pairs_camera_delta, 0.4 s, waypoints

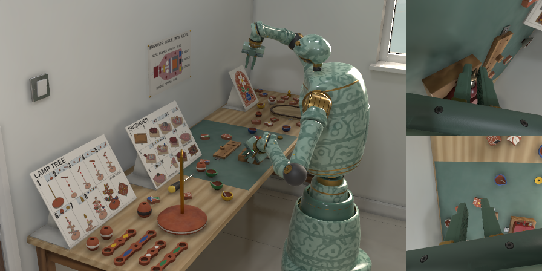R 243 -366 2778, -16 81 56, 95 27 -12, 21. L 202 93 2503, -41 31 86, -59 -80 0, 10. Base. Camera 1079, 1 -93 -38

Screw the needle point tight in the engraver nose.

R: position x=+0 y=+0 z=+0 | L: position x=-1 y=+2 z=+1 rotation rx=-0.2 ry=-0.1 rz=-0.2 grip=-3 | base forward=+0 left=+0 turn_left=+0.0
